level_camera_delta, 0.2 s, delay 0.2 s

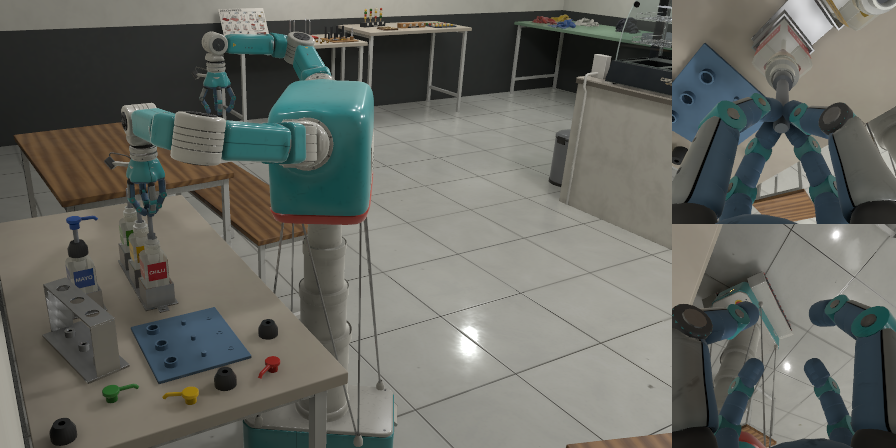R -378 528 2191, 1 100 0, 96 -1 28, 49, tips 0 -31 123, 31 0 123, 0 31 123, -31 0 123. L -420 587 1441, 0 100 -1, -53 1 85, 6, tips 0 8 123, 10 0 123, 0 -11 123, -9 0 123. Base. Camera 825, 1 39 92, 100 -2 0

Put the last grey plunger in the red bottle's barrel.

R500500500500500500499t500500500i500500500m500499500r501500500 L501519500500500500495t500488493i487499493m501518490r514499492 B500500500
